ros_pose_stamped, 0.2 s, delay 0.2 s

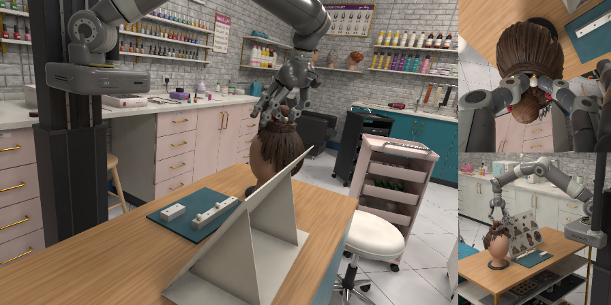R 659 257 312, -14 17 -98, -61 -79 -5, 10, tips 0 -19 175, 30 94 177, 0 14 178, -30 98 175. Base. Camera 963 -597 454, -48 82 -30, 84 53 11
pose: {position: {x: 0.6588, y: 0.2568, z: 0.3123}, orientation: {x: -0.941, y: 0.320, z: 0.092, w: 0.059}}
gripper: {position: 0.0096}
thumb: {thumb_x: 0.0000, thumb_y: -0.0190, thumb_z: 0.1753}
index: {index_x: 0.0303, index_y: 0.0945, index_z: 0.1766}
middle: {middle_x: 0.0000, middle_y: 0.0139, middle_z: 0.1775}
ring: {ring_x: -0.0303, ring_y: 0.0978, ring_z: 0.1754}
base: {forward: 0.0000, left: 0.0000, turn_left: 0.000}

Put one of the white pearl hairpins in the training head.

pose: {position: {x: 0.6590, y: 0.2572, z: 0.3111}, orientation: {x: -0.941, y: 0.320, z: 0.092, w: 0.059}}
gripper: {position: 0.0113}
thumb: {thumb_x: 0.0000, thumb_y: -0.0206, thumb_z: 0.1754}
index: {index_x: 0.0303, index_y: 0.0944, index_z: 0.1767}
middle: {middle_x: 0.0000, middle_y: 0.0156, middle_z: 0.1777}
ring: {ring_x: -0.0303, ring_y: 0.0975, ring_z: 0.1755}
